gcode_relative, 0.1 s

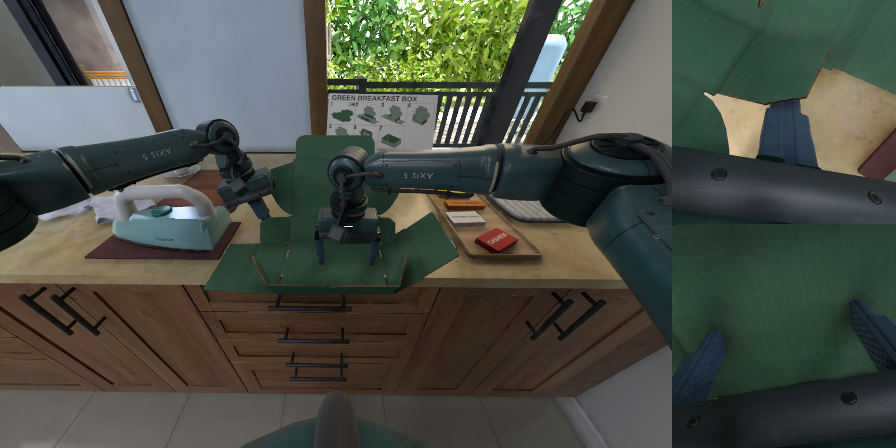R 472 -22 915, 0 0 -100, 2 100 0, 100. L 568 171 950, 5 -27 -96, -13 95 -28, 0. Base. Head 0 36. Camera 115 1 1267, 81 0 -59, 0 -100 0

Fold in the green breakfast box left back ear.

T1 G91 G1 X0.0 Y0.0 Z0.0 A0.0 B0.0 C0.0 S100.1
T2 G91 G1 X-7.1 Y-6.3 Z4.0 A-0.7 B-0.9 C1.4 S0.2
